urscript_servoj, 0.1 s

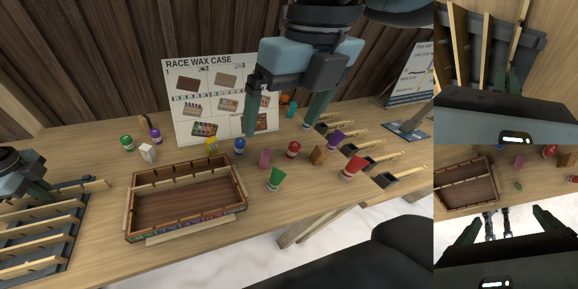R joints 155 45 -89 116 -57 101 -105, 390 -186 266, 0 0 -100, 0 -100 0, 110. L joints 123 60 -94 97 91 -87 -53, 530 361 35, -1 -1 -100, 100 0 -1, 5. Torso joints 344. Base. Head -16 45. Camera 213 -22 427, 68 -19 -71, -27 -96 0
servoj([2.7087, 0.7886, -1.5515, 2.0309, -0.9961, 1.7659, -1.8373]) # right
rq_move(0) # right
servoj([2.1388, 1.0429, -1.6340, 1.6923, 1.5856, -1.5234, -0.9226]) # left
rq_move(242) # left
set_torso([0.344])
set_base([0.000, 0.000, 0.0000])
set_head([-0.2713, 0.7843])

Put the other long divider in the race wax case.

servoj([2.1388, 1.0434, -1.6338, 1.6934, 1.5851, -1.5231, -0.9216]) # left
rq_move(255) # left
